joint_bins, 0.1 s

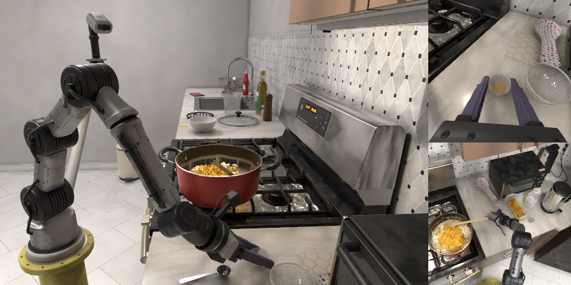R joints 33 20 22 104 92 41 45, 507 -139 937, 72 31 -62, 39 -92 0, 43. Camera 371 -675 1386, 6 95 -32, 100 -6 0

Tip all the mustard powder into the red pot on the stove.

128 127 127 128 126 128 131 127
